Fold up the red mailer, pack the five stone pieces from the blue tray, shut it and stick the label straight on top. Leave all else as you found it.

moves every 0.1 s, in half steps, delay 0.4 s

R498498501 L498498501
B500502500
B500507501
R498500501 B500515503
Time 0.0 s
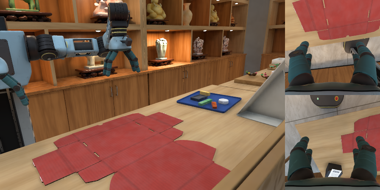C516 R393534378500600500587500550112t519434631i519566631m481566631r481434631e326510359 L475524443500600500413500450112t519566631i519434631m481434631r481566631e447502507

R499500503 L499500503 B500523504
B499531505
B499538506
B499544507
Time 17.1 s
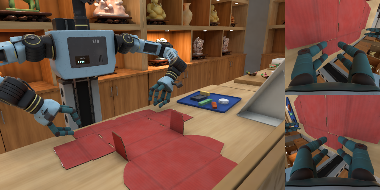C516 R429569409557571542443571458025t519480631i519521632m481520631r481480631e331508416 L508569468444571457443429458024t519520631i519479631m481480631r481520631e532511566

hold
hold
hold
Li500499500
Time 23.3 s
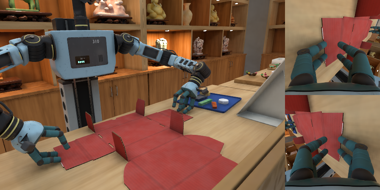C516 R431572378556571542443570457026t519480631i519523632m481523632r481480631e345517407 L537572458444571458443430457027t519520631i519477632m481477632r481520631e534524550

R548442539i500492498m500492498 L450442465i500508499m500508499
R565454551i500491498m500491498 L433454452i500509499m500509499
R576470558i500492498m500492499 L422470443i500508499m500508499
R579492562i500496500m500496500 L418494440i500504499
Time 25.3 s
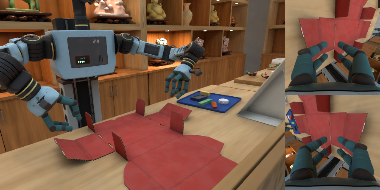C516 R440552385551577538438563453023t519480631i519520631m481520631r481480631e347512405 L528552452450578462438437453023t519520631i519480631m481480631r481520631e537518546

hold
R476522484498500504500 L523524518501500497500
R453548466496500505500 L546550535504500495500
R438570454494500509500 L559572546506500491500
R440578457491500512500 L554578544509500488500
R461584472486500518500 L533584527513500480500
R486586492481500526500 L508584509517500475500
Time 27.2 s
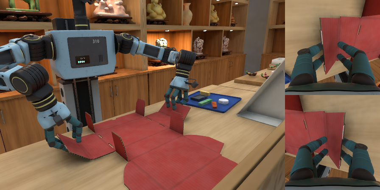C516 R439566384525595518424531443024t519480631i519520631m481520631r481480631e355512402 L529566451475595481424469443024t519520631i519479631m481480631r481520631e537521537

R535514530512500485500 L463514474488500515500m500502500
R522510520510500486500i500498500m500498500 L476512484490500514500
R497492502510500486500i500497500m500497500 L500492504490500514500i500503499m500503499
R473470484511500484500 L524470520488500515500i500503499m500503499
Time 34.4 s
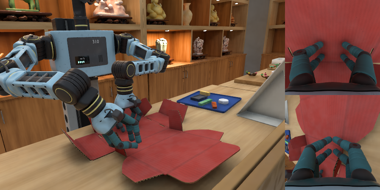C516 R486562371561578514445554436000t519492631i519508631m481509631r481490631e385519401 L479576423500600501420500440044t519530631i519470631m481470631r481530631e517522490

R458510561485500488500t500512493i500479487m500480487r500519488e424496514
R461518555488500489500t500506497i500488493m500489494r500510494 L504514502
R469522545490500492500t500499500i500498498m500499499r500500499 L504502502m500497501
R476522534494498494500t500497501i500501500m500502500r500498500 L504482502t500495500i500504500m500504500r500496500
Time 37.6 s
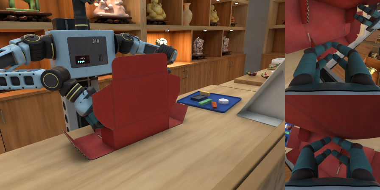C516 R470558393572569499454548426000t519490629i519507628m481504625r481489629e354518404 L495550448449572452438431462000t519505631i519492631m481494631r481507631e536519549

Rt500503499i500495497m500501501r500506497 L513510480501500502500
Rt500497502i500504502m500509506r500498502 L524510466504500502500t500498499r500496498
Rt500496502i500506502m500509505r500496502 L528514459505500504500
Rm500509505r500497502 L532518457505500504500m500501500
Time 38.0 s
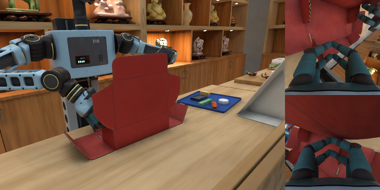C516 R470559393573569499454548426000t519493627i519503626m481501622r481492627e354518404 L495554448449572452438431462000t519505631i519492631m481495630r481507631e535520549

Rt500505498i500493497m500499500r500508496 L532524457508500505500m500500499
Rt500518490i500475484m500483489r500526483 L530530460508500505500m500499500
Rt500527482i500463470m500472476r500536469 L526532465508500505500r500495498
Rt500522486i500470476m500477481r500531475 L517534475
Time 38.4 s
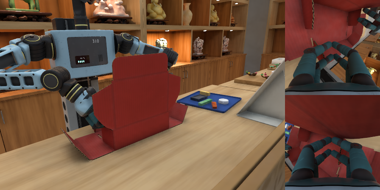C516 R470558393573569499454548426000t519490629i519506628m481503624r481489629e354518404 L499555443448572454439431461000t519505631i519492631m481497629r481509631e535522544

Rt500515491i500478484m500485489r500523483 L511532484504498502500i500504498
Rt500509495i500486491m500494497r500515491 L505528492m500498501
Rt500503499i500495497m500502502r500507497 L502524496501498502500t500497498i500501499m500497501
Rt500497502i500504502m500510506r500498502 Lt500497498
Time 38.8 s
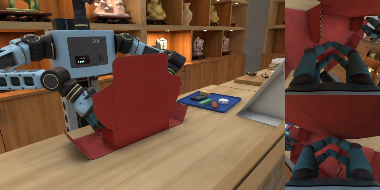C516 R470559392572569499453548426000t519493627i519503626m481500622r481492628e354518404 L504559436445572457441431458000t519505631i519492631m481498628r481510631e535525536

Rt500496502i500506502m500510506r500497502 Lm500495502r500494497
Ri500505502 Li500498501
Rt500505498i500493497m500500501r500508496 Lt500496499i500497501m500494503
Rt500519490i500475484m500483489r500526483 L500518496t500497499m500493503r500494498
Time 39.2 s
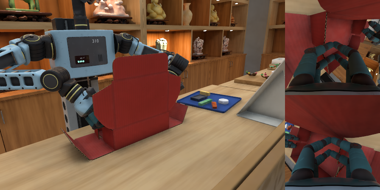C516 R470559393573569499454548426000t519492628i519504626m481501622r481491628e355518404 L505561435445572458442431457000t519507631i519496628m481501626r481512632e534526534

Rt500527482i500464470m500472476r500536469
Rt500522485i500470475m500476479r500531474
Rt500516490i500477484m500484488r500524483 Li500496501
Rt500510495i500485491m500493496r500516491 Lm500492504
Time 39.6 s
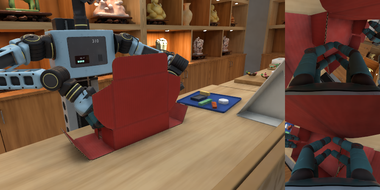C516 R470558393572569499453548426000t519492629i519505627m481502624r481491629e355518404 L505561435446573458442431457000t519508631i519497628m481502625r481512631e534526534

Rt500504499i500494497m500501501r500508497 Li500495502
Rt500497502i500503502m500509506r500499502 Lt500497499i500495502
R502490499t500496502i500506503m500510506r500496502 Lr500495498
R500464500i500505502
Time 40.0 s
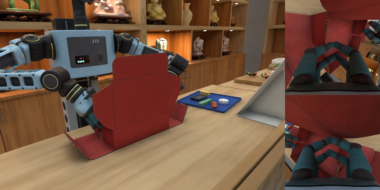C516 R470559393573569499454548426000t519493628i519503626m481500621r481492628e355518404 L505561435446573458442431456000t519509631i519497627m481502625r481512632e534526534

R492446498504508502500t500499500i500503501m500508504r500498501
R473454491518530510500t500498501i500504502m500506503r500497501 Lt500498498i500494502m500492503
R456474483529550517500t500495501i500507502m500508503r500495502
R446490477538562523500t500494501i500509502m500508502r500494501
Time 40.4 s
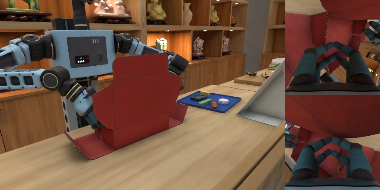C516 R470558393572569499453548426001t519490630i519507628m481505625r481489630e355518404 L505561435446573458442431456000t519509631i519497627m481501625r481512632e534526534

R443496477541566524500i500506502m500505502r500496501 Lt500497499
R442496475542568526500t500499500i500503501m500502501r500499500 Lm500492504
R442498475542568526500m500500501 Li500492503
R441498473542568526500t500501500i500499500m500499500r500501500
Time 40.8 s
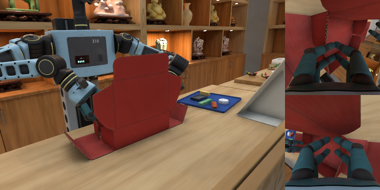C516 R464551391568573494438552441010t519486631i519512630m481514629r481485631e352515404 L506561434446573458442431457000t519510631i519499625m481501625r481512631e534526534

R441498473542568526500m500498500 Lt500497499
R441498473541568528500t500501500r500501500 Li500492504
R441498473541568528500i500499500r500501500
R441498473543568527500
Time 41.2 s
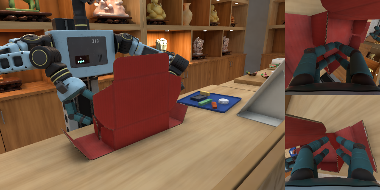C516 R453550387551585490414550489016t519484631i519516631m481517631r481483632e350512404 L506561434446573458442431457000t519510631i519499625m481501625r481512631e534526534

R441498473542568526500 Lr500496498
R443498472542568526500t500501500i500499500m500499500r500501499e510486494
R444504474540566527500
R445520473536560524500r500501500
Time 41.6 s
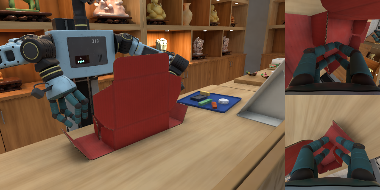C516 R443550383536593493412536529014t519485631i519515631m481516631r481484632e350510403 L506561434446573458442431457000t519510631i519499625m481501625r481512631e534526534

R448542473528548523500 Lt500498499
R455576474513530518500
R471602480501514516500
R494616494487504520500
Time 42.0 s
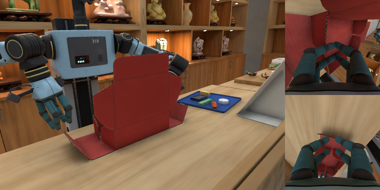C516 R432551378521598507430510571013t519486631i519515631m481515631r481485631e351508403 L506561434446573458442431457000t519510631i519499625m481501625r481512631e534527534

R510606508483500522500
R514574510 Lm500492504
R511538507
R505514504497500502500 Li500491504
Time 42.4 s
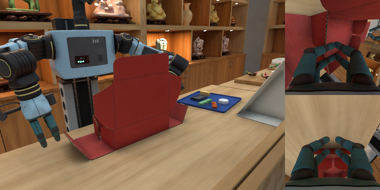C516 R426563374513599510440500580012t519486631i519514631m481515631r481485631e351510403 L505561434446573458442431457000t519510631i519499625m481501625r481512631e534527534

R503504501
hold
hold
hold
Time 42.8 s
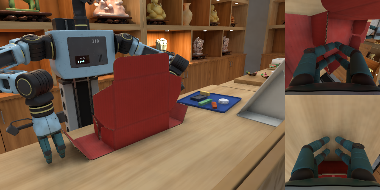C516 R427575376504600503440500580012t519486631i519514631m481515631r481485631e355515403 L506562434446573458442431457000t519510631i519499624m481501625r481512631e534527534

Lm500491504r500497499
R503502498
hold
R503502498
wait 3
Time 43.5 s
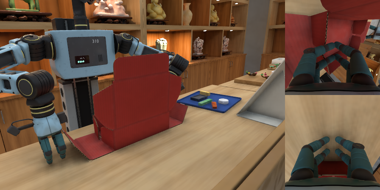C516 R427575376504600503440500580012t519486631i519514631m481515631r481485631e355515403 L506561434446573458442431457000t519510631i519499624m481500625r481512631e534527534

Lm500492504
hold
Lr500496499
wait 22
Lt500498500
R504500502
R521496515506500494500
R543492532510500486500 Lt500498499
R555496539505500492500
R555504539496500505500
R540506530492500510500
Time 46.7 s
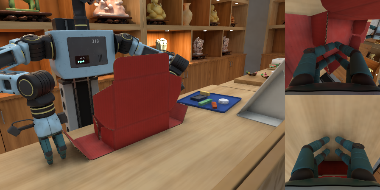C516 R428575376505600504440500580012t519486631i519514631m481515631r481485631e355515403 L506562434446573458442431457000t519510631i519499624m481500625r481512631e534527534

R525502517
R511490507506500491500
R508478505518500477500
R509468506527500467500r500500499
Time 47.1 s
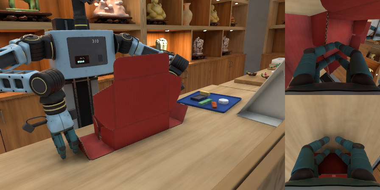C516 R436575382507600505440500580012t519486631i519514631m481515631r481485631e359516402 L506562434446573458442431457000t519510631i519499624m481500625r481512631e534527534

R512462509530498460500m500500501
R520462513530498460500
R526462519530500460500
R534466524530500460500r500500501
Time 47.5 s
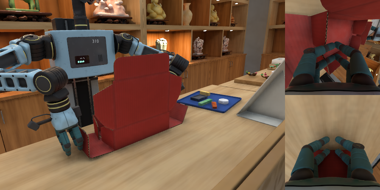C516 R438572383515598511440500580012t519486631i519514631m481515631r481485631e358517402 L505562434446573458442431457000t519511631i519499624m481500625r481512631e534527534

R537470529530500460500
R542476530527500464500
R546480533525500468500 Lt500497499
R547482534518500477500
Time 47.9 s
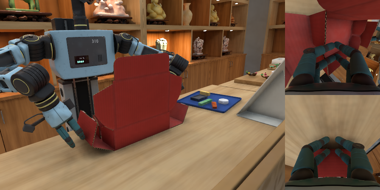C516 R442566386537589527440500580012t519486631i519514631m481514631r481486630e353517404 L505561434446573458442431457000t519510631i519499624m481501624r481512631e534527533

R546486535513500483500r500499501e511508498
R540486530512500485500
R532486525510500486500
R531488523503500498500
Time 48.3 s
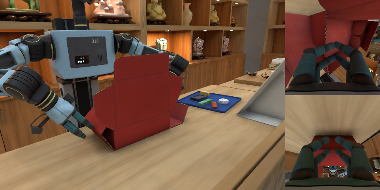C516 R449561391553575539440500580012t519486631i519514631m481514631r481486631e353519405 L505562434446573458442431457000t519510631i519499624m481501624r481512631e534527534

R532494525490500514500r500499500
R534498524479498527500
R530504521474500535500
R525514517471500537500
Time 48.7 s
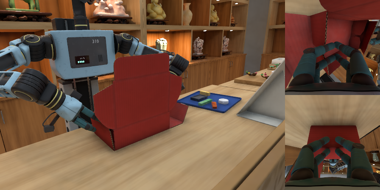C516 R455558396558569543440500580012t519486631i519514631m481515631r481486631e355520404 L506562434446573458442431457000t519510631i519499624m481501624r481512631e534527534

R518524514471500537500r500498500
R512528509469500538500m500501500
R510526505470500540500r500499500
R510526505470500540500r500501500
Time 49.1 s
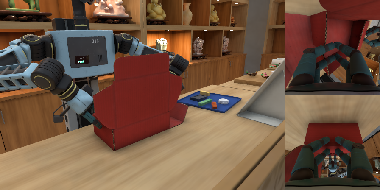C516 R459558399546581536440500580012t519486631i519514631m481514631r481486631e360519402 L506562434446573458442431457000t519510631i519499624m481501624r481512631e534527533

R509526504471500537500 Lr500497498
R510524501465502524500m500502501
R510522494460504511500
R511516488454506498500t500499501m500502501
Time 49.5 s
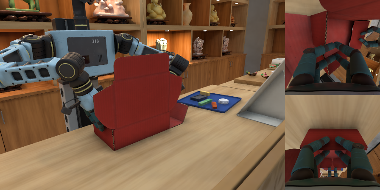C516 R461563400527594520440500580012t519486631i519514631m481513631r481484631e370517400 L506562434446573458442431457000t519510631i519499624m481501624r481512631e534527533

R512512485453504489500
R510510486453502485500
R509510485452502483500
R509510485452500483500t499499500 Lm500490504
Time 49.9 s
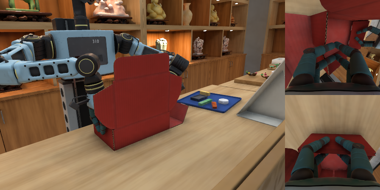C516 R463567400514599497441511580012t519486631i519514631m481515631r481485631e379515399 L506562434446572458442431457000t519510631i519499624m481501624r481512631e534527533

R508510483452500483500m500499500
R504512481453498485500
R502512480455498488500
R496512479464498492500m500499500 Lt500498499
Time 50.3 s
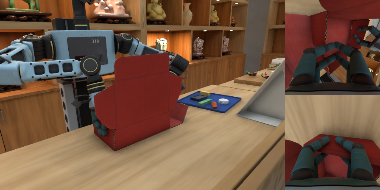C516 R464567397522594473444535575013t519486632i519515631m481516631r481486631e377515399 L506562434445572458442431457000t519510631i519499624m481501624r481512631e534527533

R492510479472500496500t500499500e496502500 Lm500491505
R487510482481500500500
R486512485485500502500
R487516487487500506500t501501500
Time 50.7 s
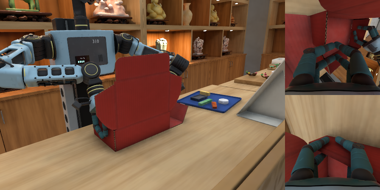C516 R465568395530581451447558562013t518485631i519514631m481514631r481486631e376517399 L506562434445572458442431457000t519510631i519499624m481501623r481512631e534527533

R489522490485500507500m500502501
R491524489484500508500m500504502
R490524492482500509500m500505502
R490526492481500507500m500506502
